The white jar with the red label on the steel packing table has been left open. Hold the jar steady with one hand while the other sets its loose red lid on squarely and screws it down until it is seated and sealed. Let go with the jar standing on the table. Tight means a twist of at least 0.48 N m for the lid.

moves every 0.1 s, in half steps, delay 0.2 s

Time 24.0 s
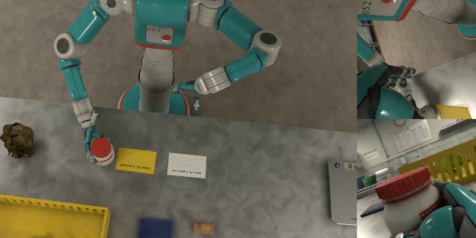C569 R466819337582515445448480417063t510500583i514577576m503574581r491572579l482571566e435801420 L530785369481587454557472423064t510513579i514428581m503426580r492426578l481427565e584758402

R499504501
Li500497498
Li500497498
Rr501488503 Li500497498
R500498503500502500500
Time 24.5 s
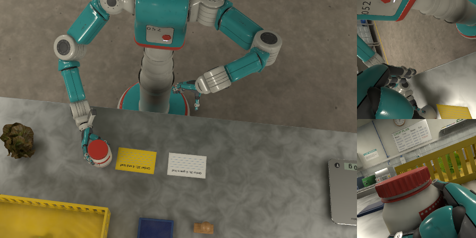C569 R465820336582515445448479417063t512500583i514577576m503574581r491572579l482571566e436800419 L530785369480586454558472423064t510513579i514428581m503426580r492426578l481427565e584758402

hold
Rt499542491r501491502
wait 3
L499500501
hold
L497498503
hold
hold
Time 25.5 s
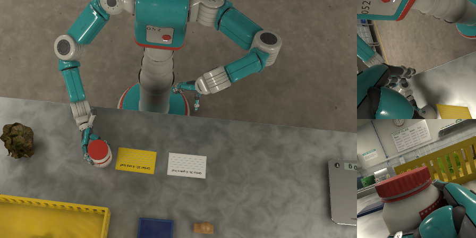C569 R465820336582516444448479417063t511500583i514577576m503574581r491572579l482571566e436801419 L529785369480586454558472423064t510513579i514427581m503426580r492426578l481427565e584758402

R502500504t498535495i499492503m501481501r501492502 Li500499499
Rt498514500i500497501m501492501r501497501 Li500499499
Rt500499500i500501500m500501500r500501500l500501499
Rt500497500i499503498m500503498r500503498l500503498
R500498503t500496500i499504498m500505497r500505497l500505496
Rt500488496i499506496m500508494r500508494l499507495
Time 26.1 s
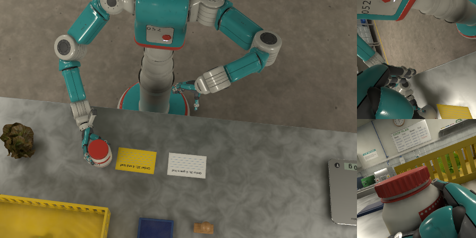C569 R465820336582516444448479417063t511497582i514579575m503576581r492574579l482571565e436801419 L529785369480586454558472423064t510513579i513429581m503426580r492426578l481427565e584758402

Rt500482490i500506496m500505495r500506496 L500500503
Rt497485491i500505497m500502498
Rt497493496
Rt499500500i500498502 Li500498498
Ri500495504
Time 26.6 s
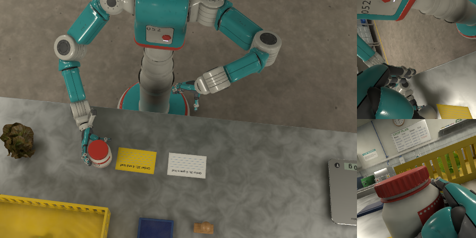C569 R465820336582515444448479417063t509479574i514586570m503582576r492581574l481578560e436801419 L529785369480586454558472423064t510513579i514428581m503426580r492426578l481427565e584758402

Ri500494505
Rt500500499i500497503r500501499l500501499
R497498506
R490496510t500498498i500501499m500502498r500502498l500502498
R481494518
